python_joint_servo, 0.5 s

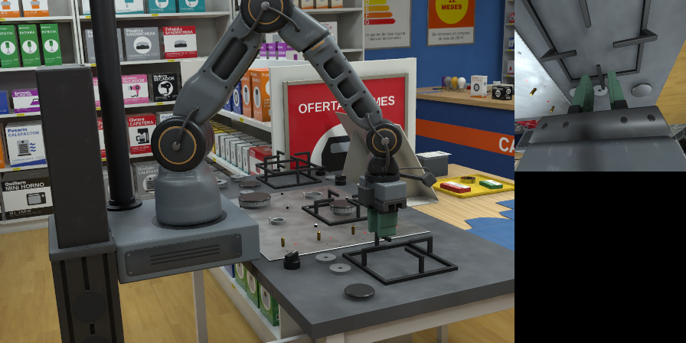R joints 26 29 117 0 34 -26, 421 -175 86, 0 0 -100, 1 -100 0, 25. Torso joints 574. Base. Camera -183 -1143 470, 32 92 -22, 94 -34 -5
arm.servo_j([0.450, 0.513, 2.040, -0.004, 0.591, -0.453])
arm.gripper.move(0.025)
torso.move(0.574)
base.move(0.000, 0.000, 0.000)

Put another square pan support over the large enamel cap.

arm.servo_j([0.446, 0.614, 2.031, -0.006, 0.499, -0.447])
